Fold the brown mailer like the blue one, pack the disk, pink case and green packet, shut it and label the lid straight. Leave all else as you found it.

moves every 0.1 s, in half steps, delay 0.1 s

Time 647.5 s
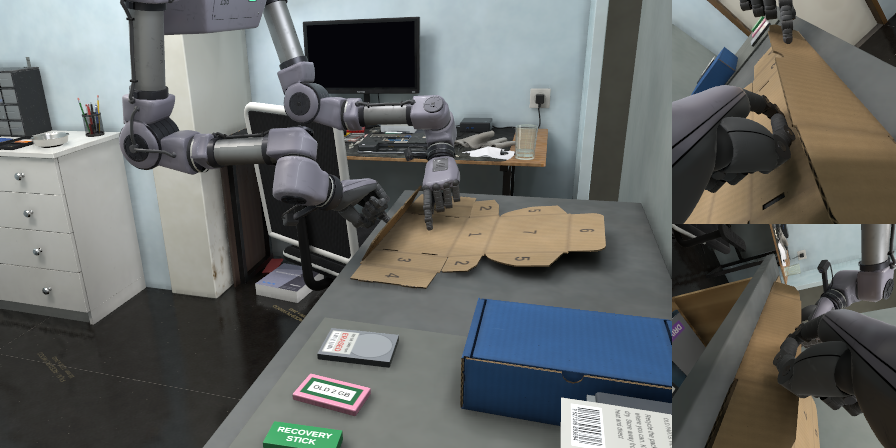C520 R519601520568573490536479591000t533578594i525598625m505540564r489537558l473536555e405553536 L557612557512597481530515594000t533422594i526390621m505460564r489462559l473464554e486552608

R408486496512526514500i501509497
R419492464522530523500i501512496
R431498436529532528500i501510497
R437498421531532530500
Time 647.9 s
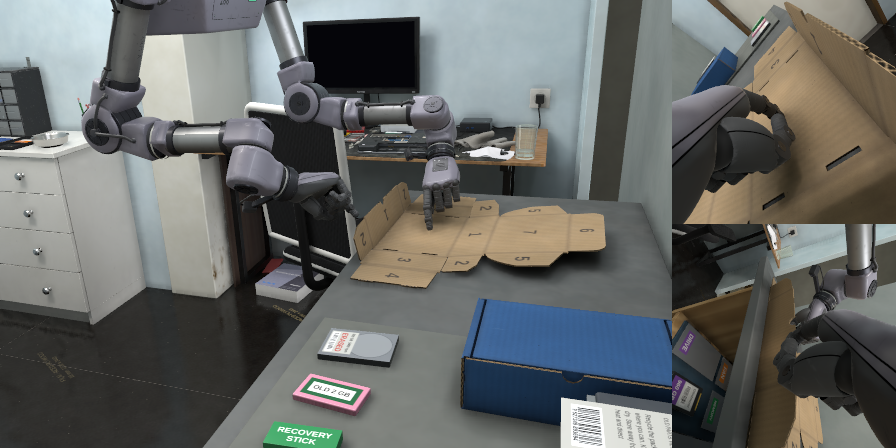C520 R501599516557581487555474579000t533578594i526606622m505540564r489537558l473536555e388547531 L557612557513597481530514594000t533422594i526390621m505460564r489462559l473464554e486552608

R439498421531532530500i500502499
R460500450522522521500
R483500480509510509500
hold
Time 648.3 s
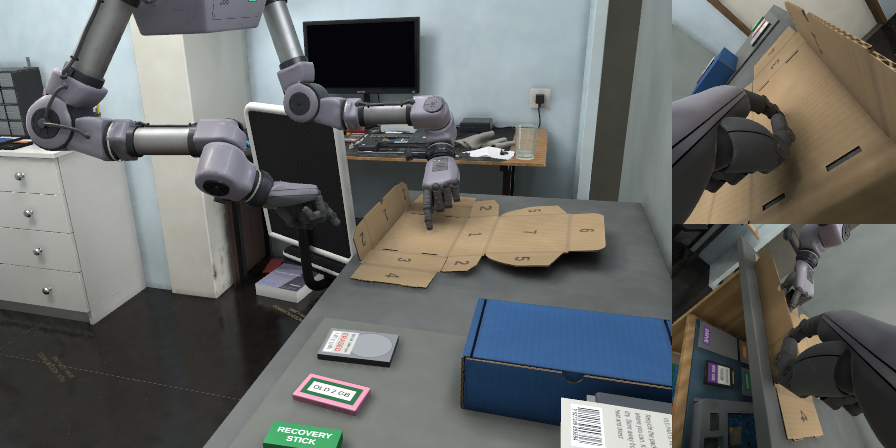C520 R490599502540591494573472562000t533578594i526609621m505540564r489537558l473536555e380542512 L557612557512597481530515594000t533422594i526391621m505460564r489462559l473464554e486552608

hold
hold
hold
R496502503
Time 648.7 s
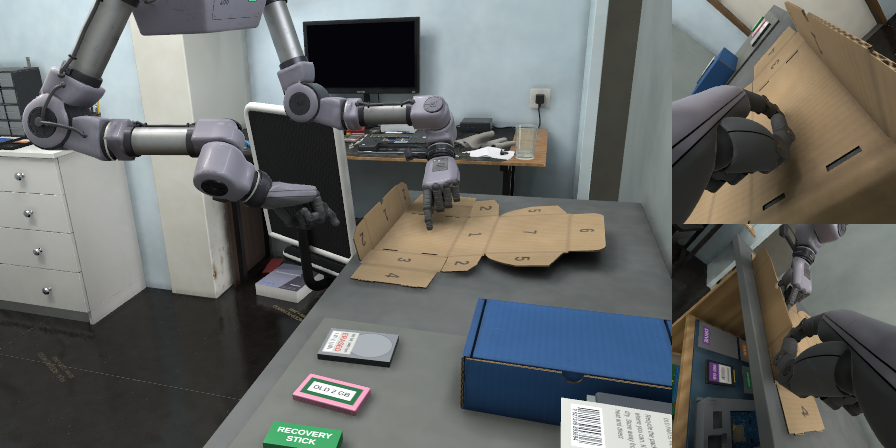C520 R490599502540591494573472562000t533578594i526610621m505540564r489537558l473536555e380542512 L557612557513597481530515594000t533422594i526390621m505460564r489462559l473464554e486552608

R497504505
hold
Li498516504
hold
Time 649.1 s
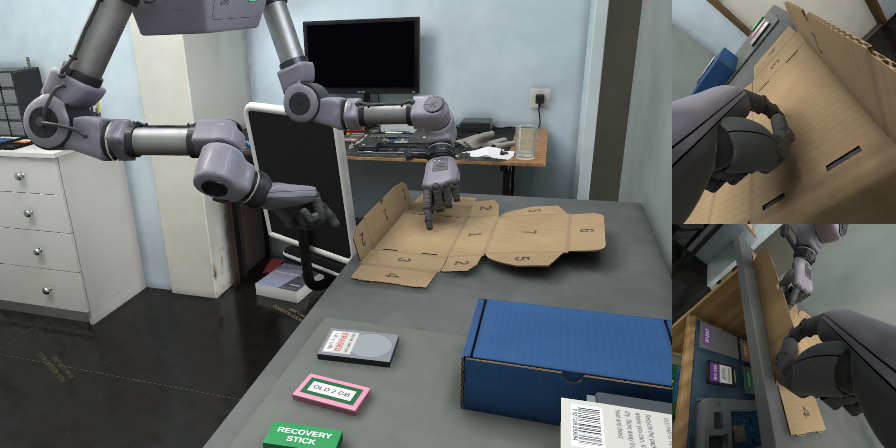C520 R490599503540591493573472562000t533578594i526610621m505540564r489537558l473536555e380542513 L557612557513597481530515594000t533422594i526390621m505460564r489462559l473464554e486552608

hold
L495496507
L497472507510496498500
L505450507507488505500
L511436508504480514500i501495499
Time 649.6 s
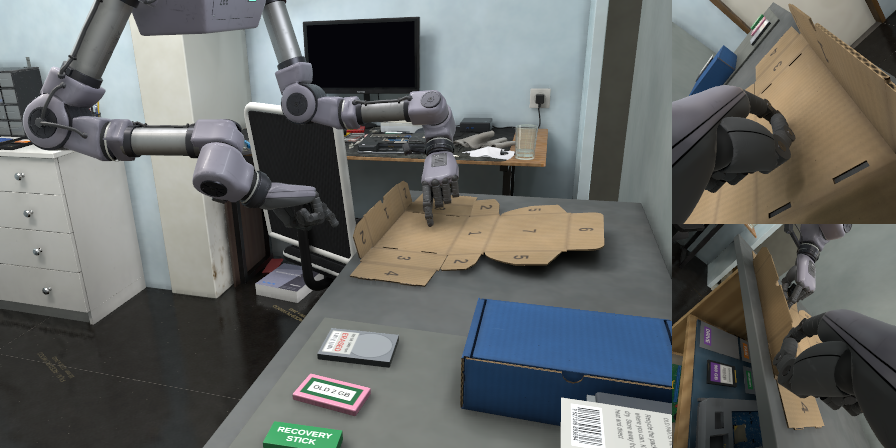C520 R490599503540591494573472562000t533578594i526610621m505540564r489537558l473536555e380542513 L557607558512598484526512596000t533422594i525405625m505460564r489462559l473464554e484553607

R504498501 L514432514501474522500i501487497
R507496503498494498500 L514442522498468527500
R517492505491480493500 L516470534494468525500i501492497
R527488504484468486500 L515498542487470520500
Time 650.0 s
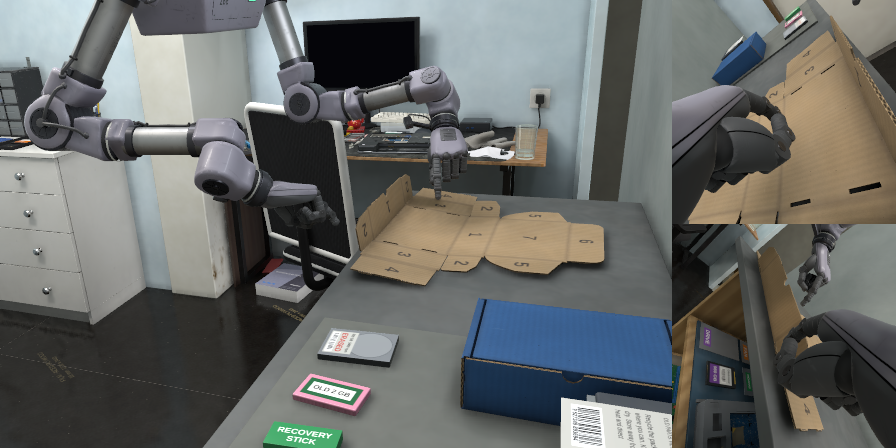C520 R492598504543590494569473567000t533578594i526610621m505540564r489537558l473536555e381543512 L560595563498599484503516599000t533422594i526392622m505460564r489462559l473464554e486553612

R533484507479462485500 L515516546484472517500
R536482508479460485500 L513520546484474515500i500499500
R540480512481458485500 L514520548484472515500
R538478512481458485500 L515520546484472515500
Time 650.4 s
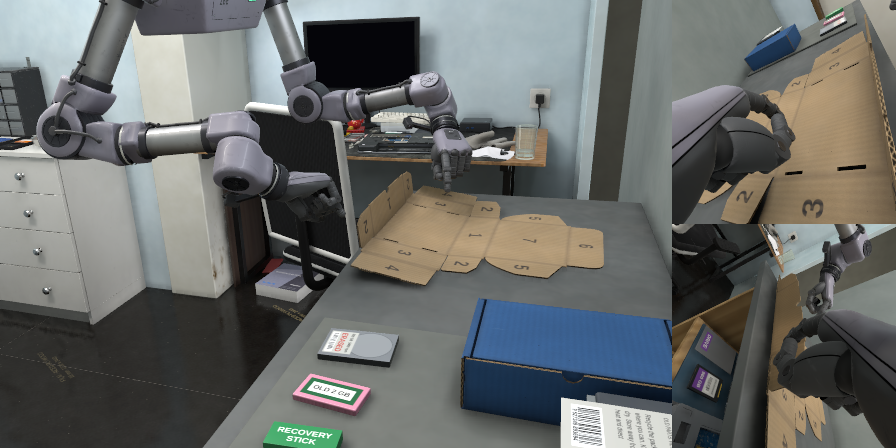C520 R500594505554584495543478588000t533578594i526610621m505540564r489537558l473536555e389547508 L562598572491596472480526595000t533422594i526390621m505460564r489462559l473464554e487555627

R539478516481458485500 L513520544486472514500
R539478516481460485500 L515518542486472512500
R539476518481460485500 L513520543484472515500
R535480519482464487500 L512516539486474514500
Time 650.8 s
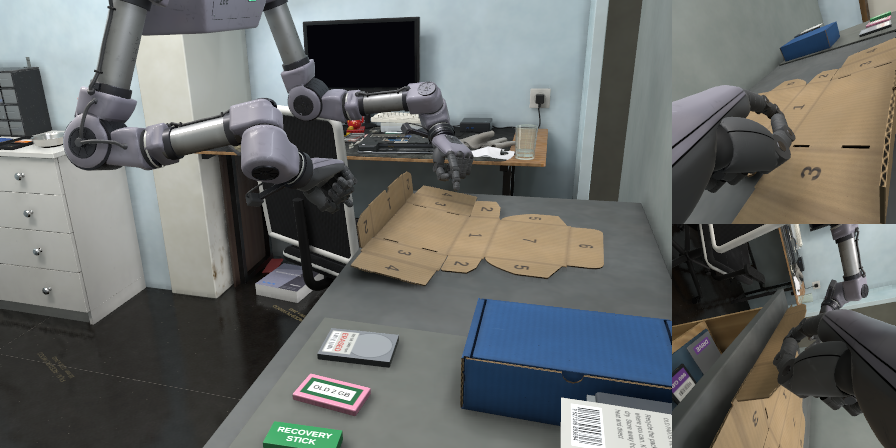C520 R508588509565576501512488599000t533578594i526610621m505540564r489537558l473536555e401552509 L565602581488591459458533585000t533422594i526390621m505460564r489462559l473464554e486554639

R524486512489476492500 L508510525491484507500
L503504508496494503500
L500502498
hold
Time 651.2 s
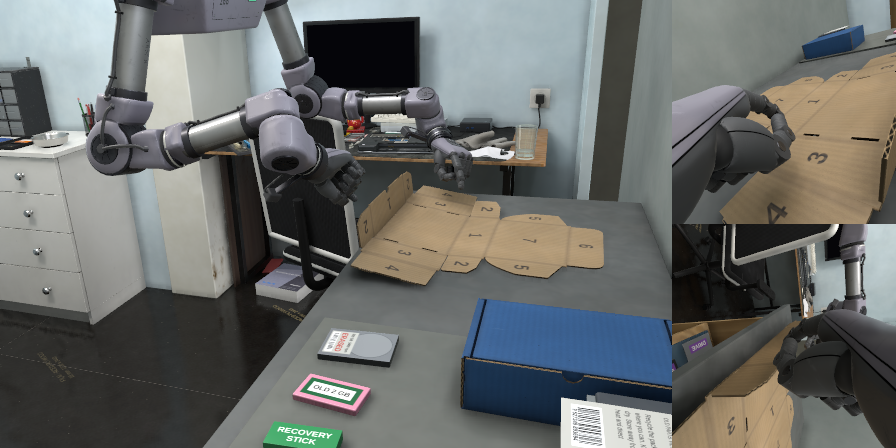C520 R512587511567574505501493600000t533578594i526610621m505540564r489537558l473536555e406554510 L566604584487588455451534580000t533422594i526390621m505460564r489462559l473464554e485553642

hold
hold
R500500498
R502500498
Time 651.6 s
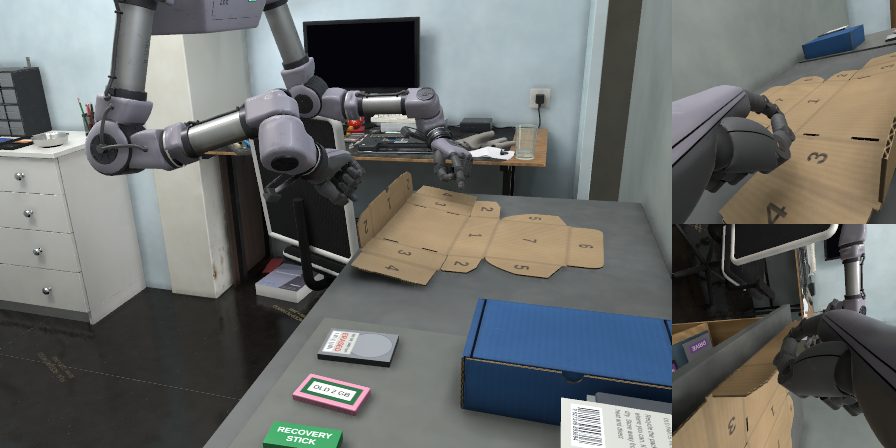C520 R512587511567574505501493600000t533578594i526610621m505540564r489537558l473536555e406554510 L566604584487588455451534580000t533422594i526390621m505460564r489462559l473464554e485553642

hold
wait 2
Rt500499503
Rt499485515i500499501m500498511r500499505l500500501
Rt494456530i500498503m500510541r501497524l501496514
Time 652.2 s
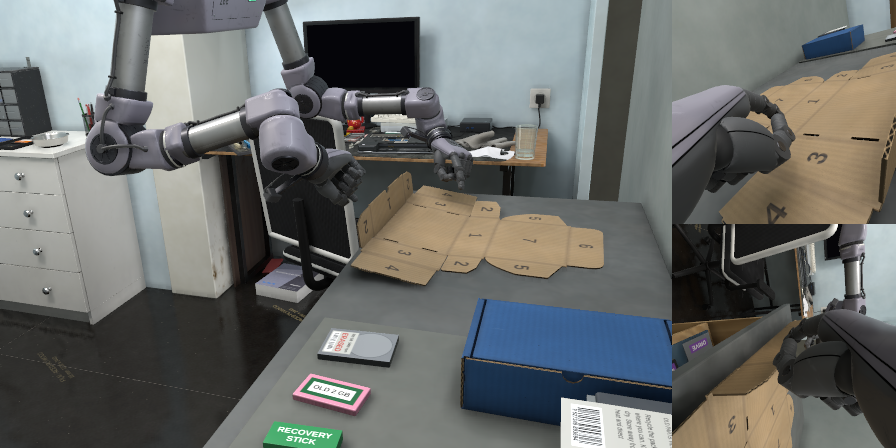C520 R512587511567574505501493600000t532574600i526610621m505539567r489537560l473536555e406554510 L566604584488588455451534580000t533422594i526390621m505460564r489462559l473464554e485553642

Rt488430527i499493504m500541556r499526557l499507541
Rt486434513i500496502m500565544r495563556l492541551
Rt488454499m500553518r495563532l486568530
Rt493476496m500527502r497538505l489552506
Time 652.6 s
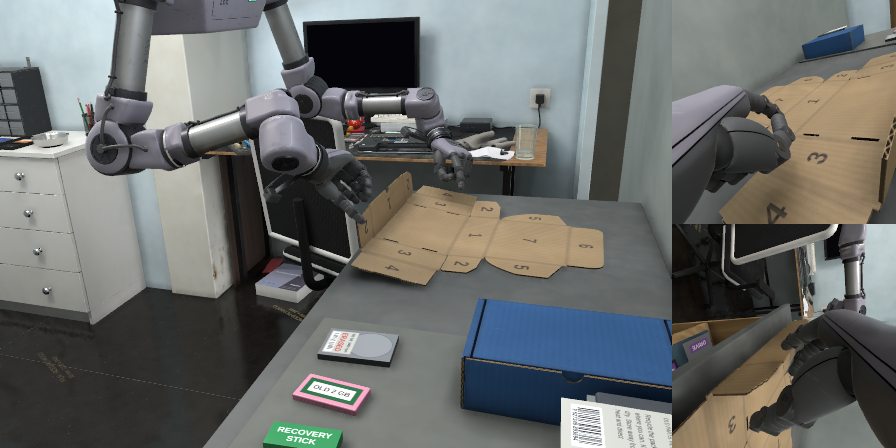C520 R512587511567574505501493600087t518499626i526605624m505597626r486589624l466575610e406554510 L566604584488588455451534580000t533422594i526390621m505460564r489462559l473464554e485553642

Rt497489497m500510499r498516498
Rr499509498l498508496
Rm500502500l499506497
Rl499506497
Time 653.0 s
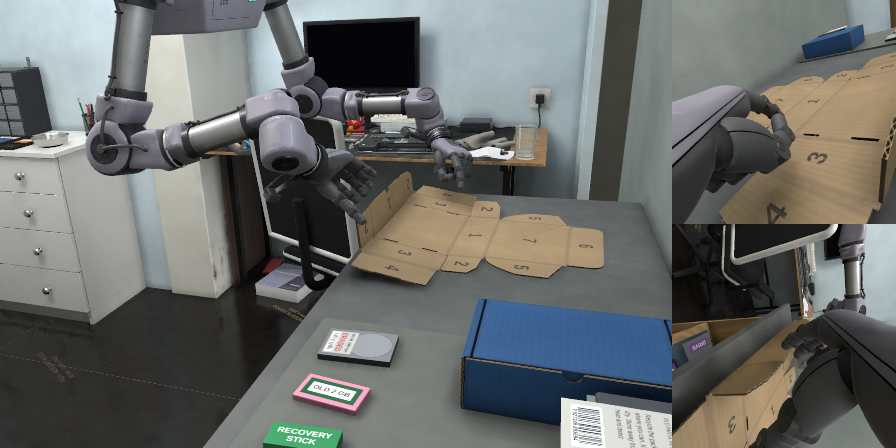C520 R512587511567574505501493600096t515488623i526605624m505607625r484605621l461599605e406554510 L566604584487588455451534580000t533422594i526390621m505460564r489462559l473464554e485553642

Rr500501500 B501501499
B504506495
B511517487
B519530478
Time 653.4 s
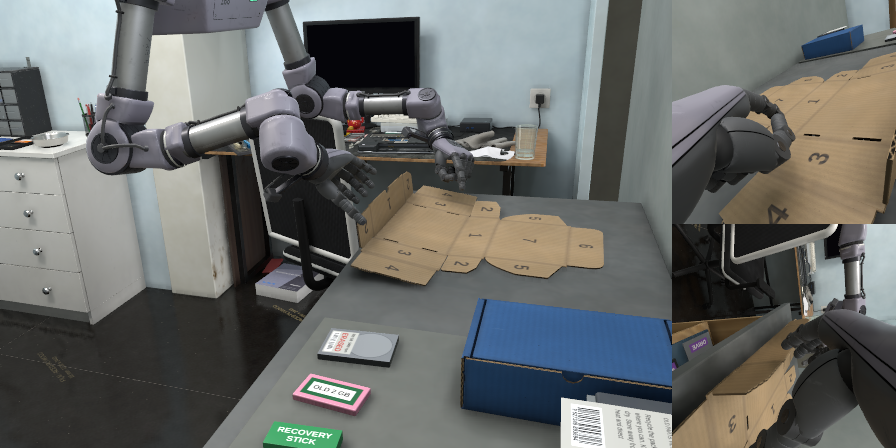C520 R513587511567574503503493600096t515488623i526605624m505607625r484606621l460602603e408554512 L569604584487588455452534581000t533422594i526390621m505460564r489462559l473464554e489553644

B526541469
B530547464
B532550461
B530546464
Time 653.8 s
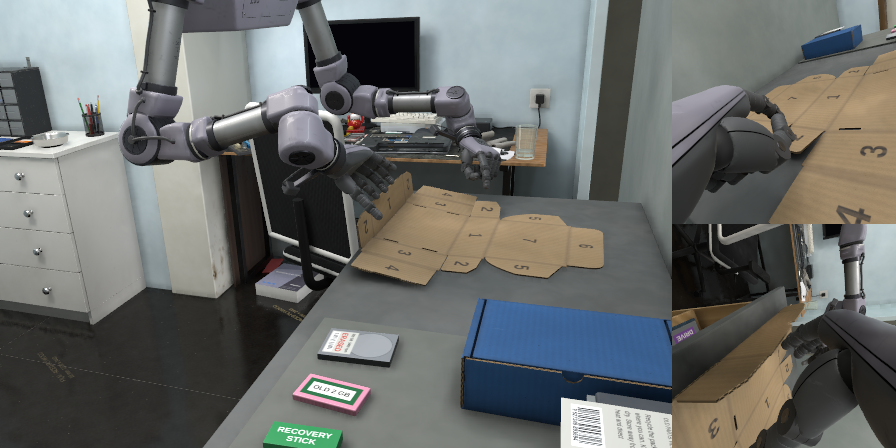C520 R524587518567574497513493599096t515488623i526605624m505607625r484606621l460602603e419554529 L587604585482588457461534585000t533422594i526390621m505460564r489462559l473464554e514553652

B527542468
B521532475
B513520484
hold
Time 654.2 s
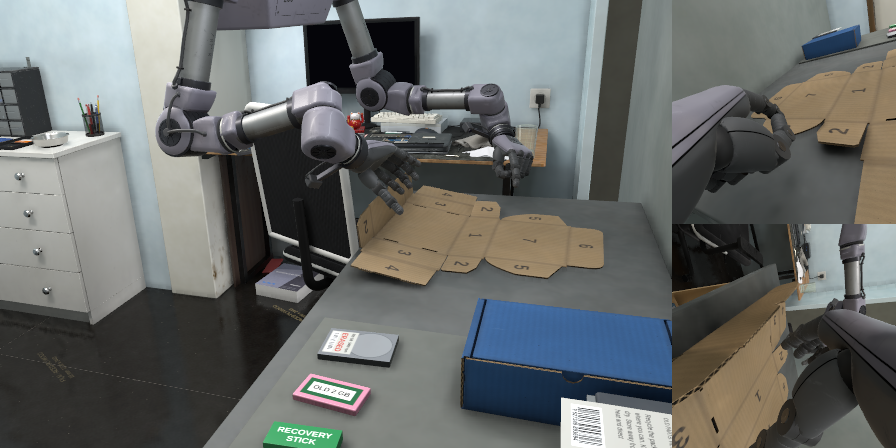C520 R534587522567574492521493598096t515488623i526605624m505607625r484606621l460602603e429554541 L601603584479588458467534588000t533422594i526390621m505460564r489462559l473464554e533553656

hold
hold
hold
hold
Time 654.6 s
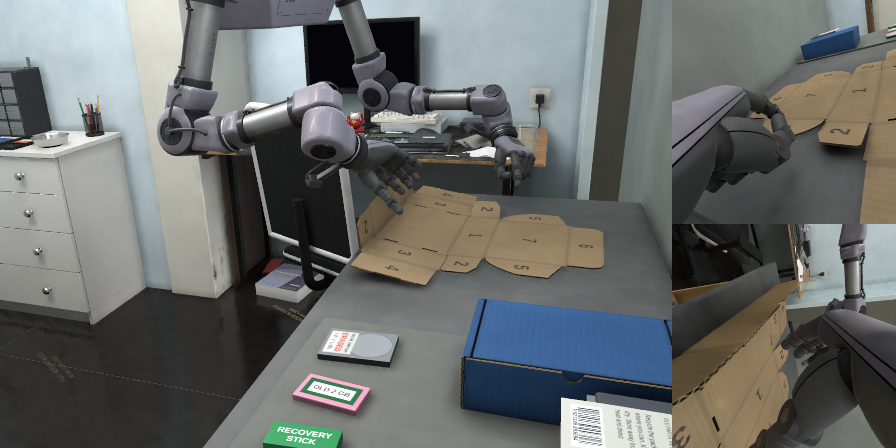C520 R533587522567574492521493598096t515488623i526605624m505607625r484606621l460602603e429554541 L601604583479588458467534588000t533422594i526390621m505460564r489462559l473464554e532553656

hold
hold
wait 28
R500532502 L500514498
R503564504 L499526496
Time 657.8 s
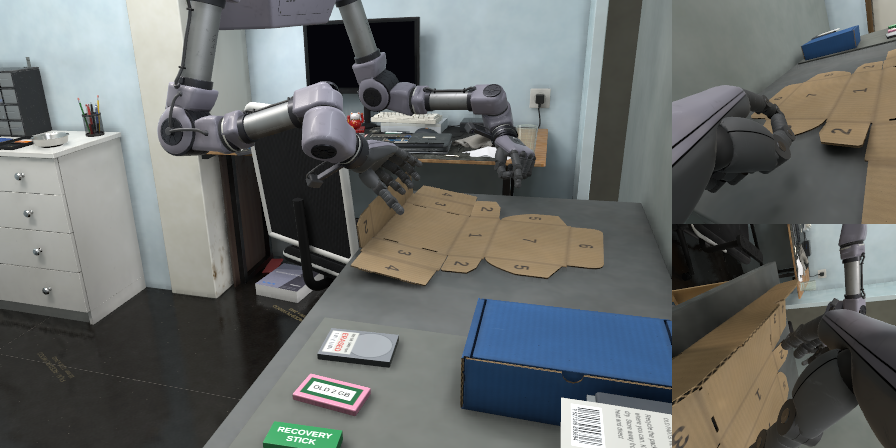C520 R533587522567574491521493598096t515488623i526605624m505607625r484606621l460602603e429554542 L601604583479588458467534588000t533422594i526390621m505460564r489462559l473464554e533553656

R503574506 L499532494
R503564504 L499532494
R500550500 L499530492
R500538500 L498530490
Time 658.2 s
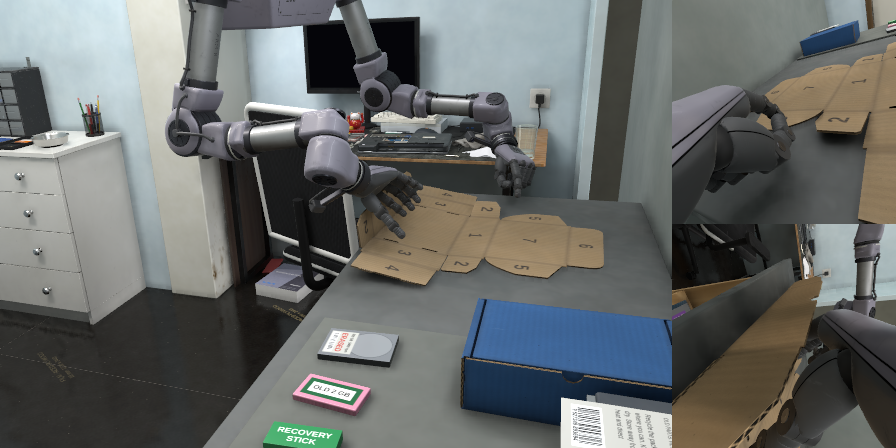C520 R534602523567574492521493598096t515488623i526605624m505607625r484606621l460602603e433555545 L600611582479588458467534588000t533422594i526390621m505460564r489462559l473464554e534553652

R500530500 L496528486
R500528500 L494524487500502500500
R500524500 L496514490
R500522500 L499504496
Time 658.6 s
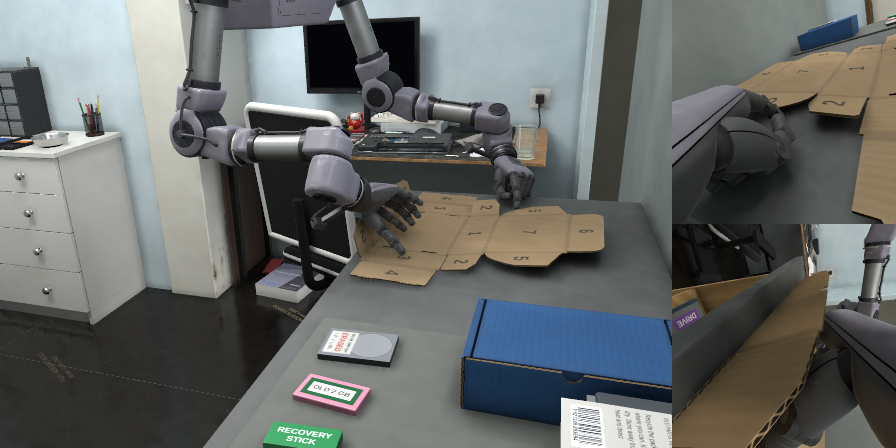C520 R533609523567574492521493598096t515488623i526605624m505607625r484606621l460602603e434555546 L600616579478588458468534588000t533422594i526390621m505460564r489462559l473464554e535553649

R500522500
R498528500
R498528502498500502500t504501501
Rt506501501
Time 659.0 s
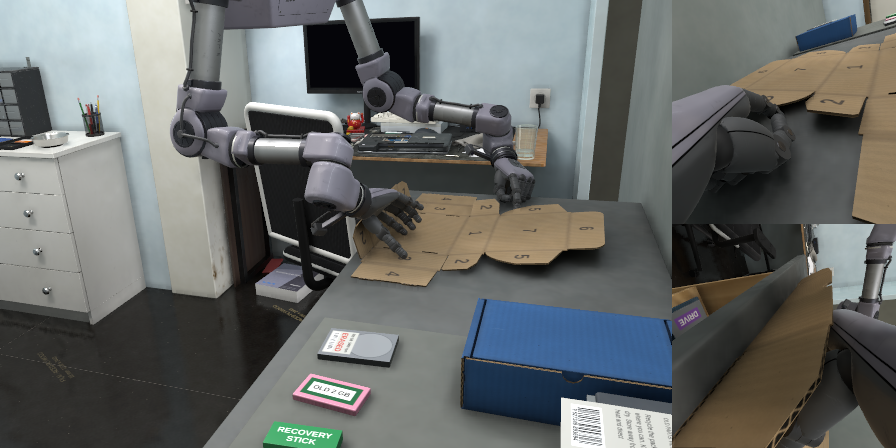C520 R534610522568573492521491597096t510487622i526608623m505607625r484606621l460602603e434555545 L600616578479588458468534588000t533422594i526390621m505460564r489462559l473464554e535553649

Rt508501501i500497501
Rt509501501i500496501
Rt510501501
Rt511502502i500495502
L499498506
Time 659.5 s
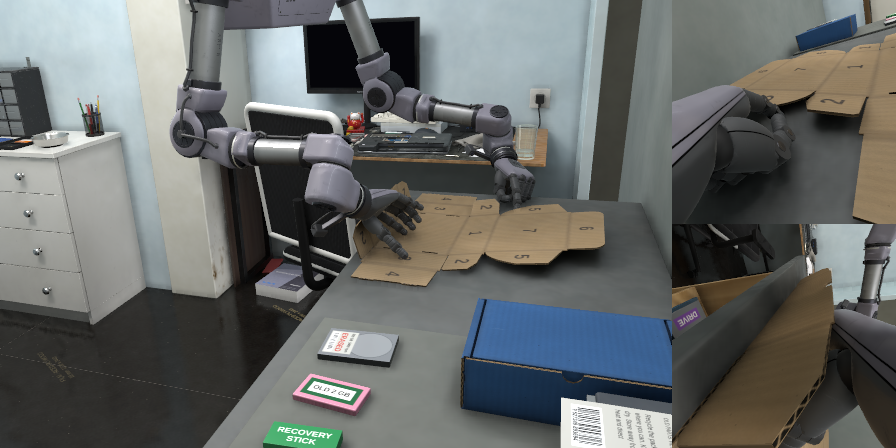C520 R534610522568573493520491598096t510487622i526608623m505607625r484606621l460602603e434555544 L600616579479588458468534588000t533422594i526390621m505460564r489462559l473464554e535553649

Rt512502501i499493502 L500498510
Rt513502501i499492502
Rt513502502i499491503
Rt514503502i499489503
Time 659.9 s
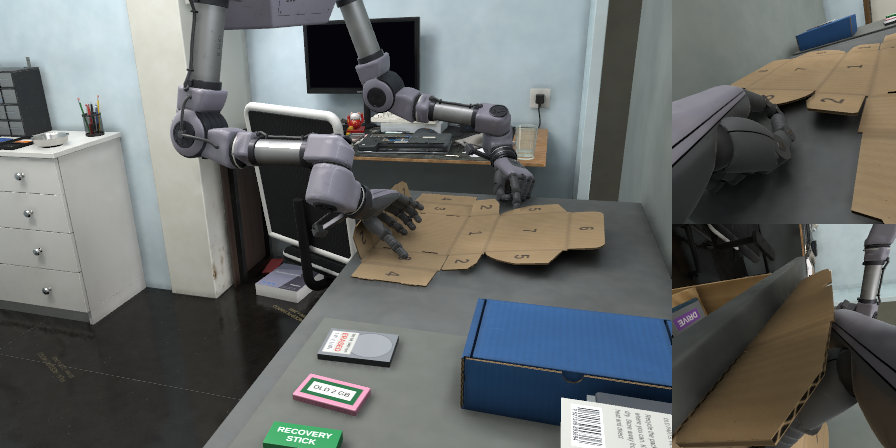C520 R534610522568573493519491598096t512487622i526607623m505607625r484606621l460602603e434555544 L600616579479588458468534588000t533422594i526390621m505460564r489462559l473464554e535553649

Rt514503502i499488504
Rt515504502i499487504
Ri499486504 L498500500
Rt516505502 L491502495
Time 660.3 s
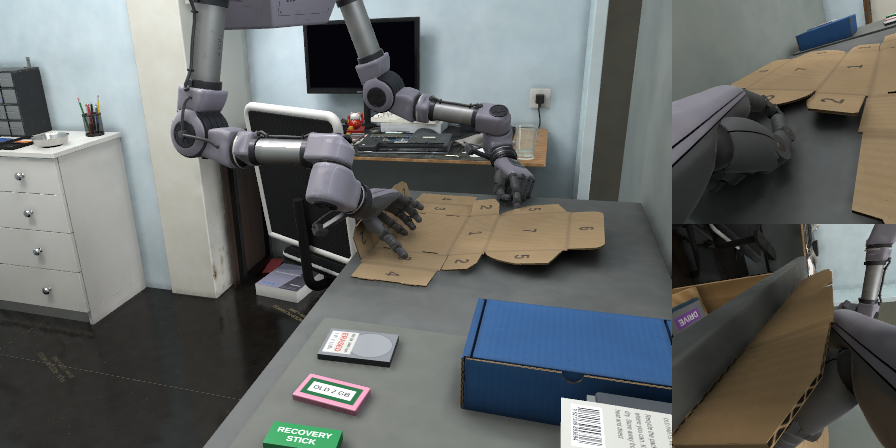C520 R534609522568573493519492598096t513485622i526606624m505607625r484606621l460602603e434555545 L600616579479588458468534588000t533422594i526390621m505460564r489462559l473464554e535553649

Rt516506502 L486502488
L484504486
Rt516507502 L486502486499500504500
Rt517508502 L486496488495502517500
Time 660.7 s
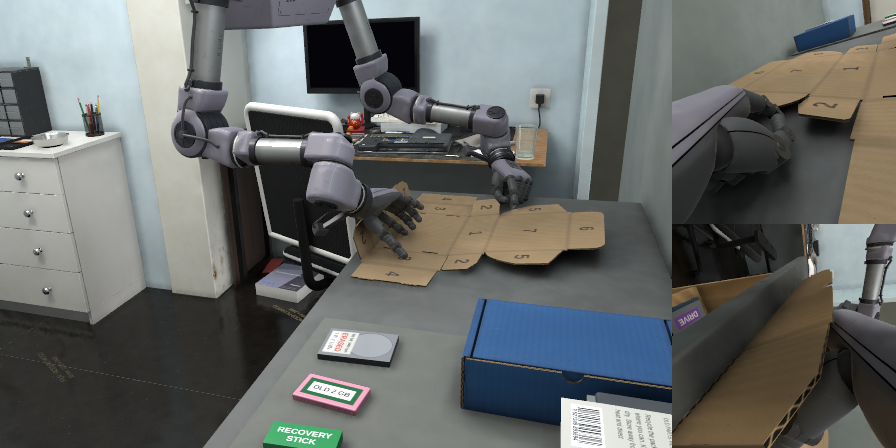C520 R534609522568573492519492598096t513485622i526606624m505607625r484606621l460602603e434555545 L597617576477588458468534588000t533422594i526390621m505460564r489462559l473464554e533554647

L488490488488504528500
Rt517509503 L490486487487504532500
Rt517510503 L486486486487504530500
L481484483486502527500
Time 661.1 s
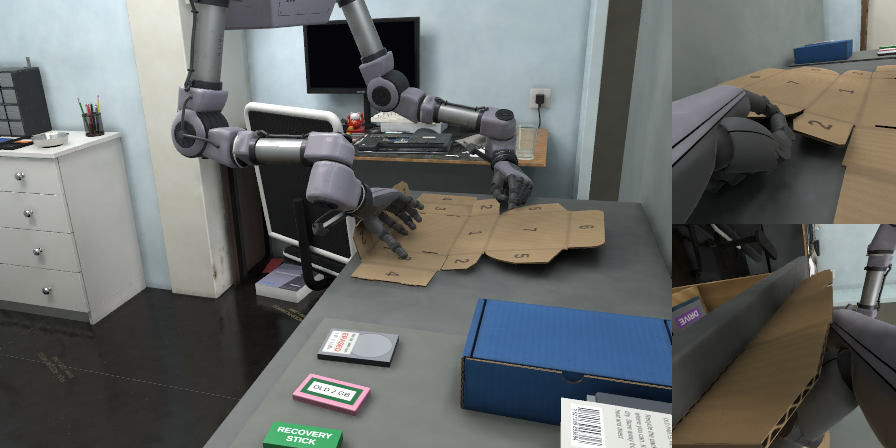C520 R534609522568573492519493598096t514485622i526606624m505607625r484606621l460602603e434555545 L594614573459577451463535586000t533422594i526394623m505460564r489462559l473464554e539552645

Rt517511503 L476484479486502525500i500495498
L474484476487506520500
Rt516513504 L472484476488512516500
Rt516514504 L476484490491522518500t500503504
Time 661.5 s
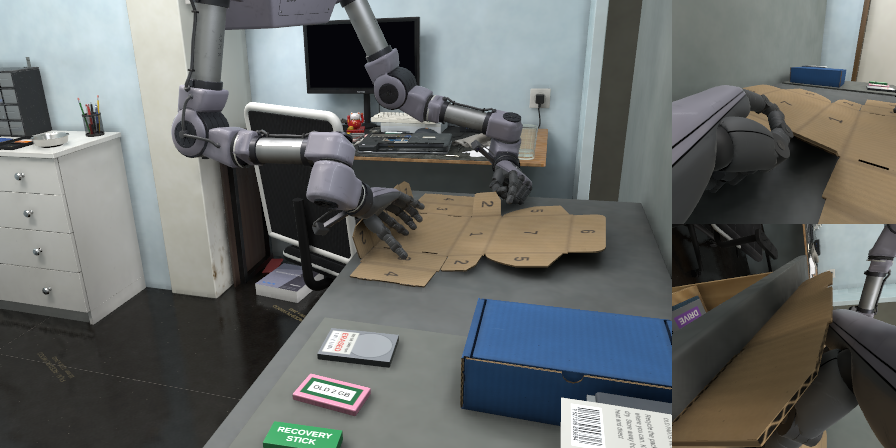C520 R534609522568573492520493598096t515485622i526605624m505607625r484606621l460602603e434555545 L589609568446564446461537584000t533420592i527389621m505460564r489462559l473464554e542551642

R492530503t516514504 L488478504493526517500i500501501
Rt516514504 Lt500502503
Rt516514504 Lt500502502
Rt516514504 L495502505500502500500
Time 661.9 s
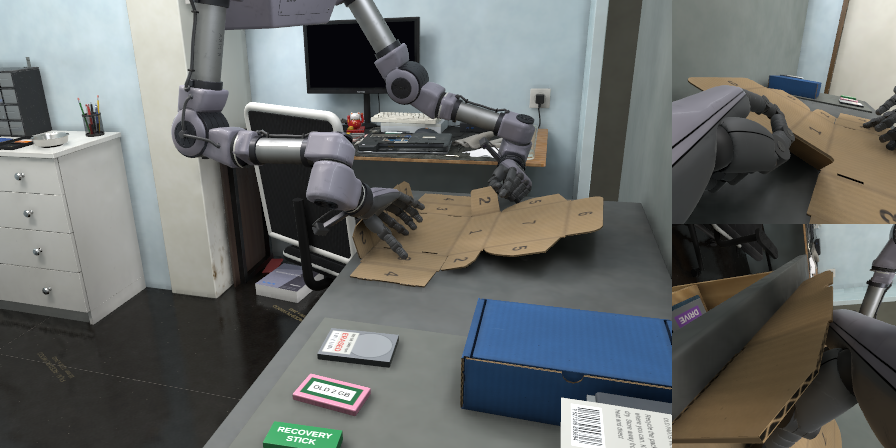C520 R534609522568573492520493598096t515486622i526606624m505607625r484606621l460602603e434555545 L588606568435558451468538587000t532422594i526390622m505460564r489462559l473464554e549547639

hold
Rt516515504 Lt501501502
L502502510502498500500
L515500530506498497500
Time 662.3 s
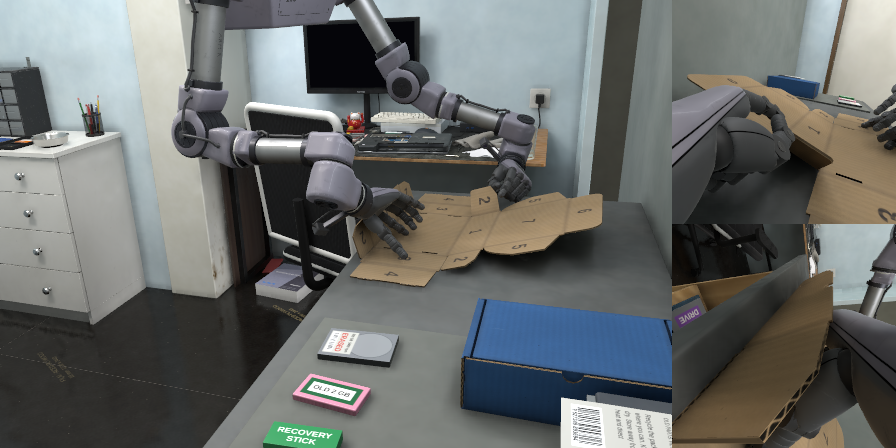C520 R534609522568573491520493598096t515487622i526606624m505607625r484606621l460602603e434555545 L588606569435558451468537587000t533423596i526390622m505460564r489462559l473464554e550547639

L528500546507496495500t500501500
Rt516515504 L536498551509494494500t500500499
Rt516516504i499486504 L537500543514490496500t500499499
L535504531518484497500t500499499
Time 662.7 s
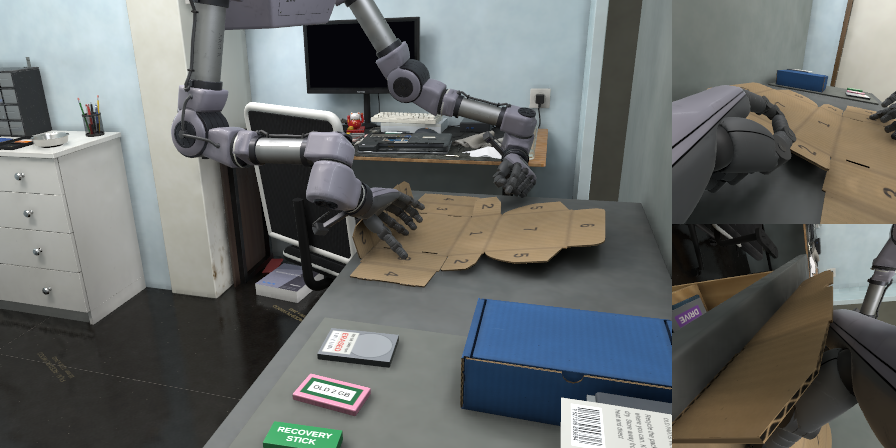C520 R534609522568573491520493598096t515486622i526606624m505607625r484606621l460602603e434555545 L595606578439564453465532588000t533423595i526390622m505460564r489462559l473464554e551547645

Rt516516503 L536506521522480499500
Rt516515503 L535508515524478500500
Ri499486504 L535508507522476500500
L530512497522478500500
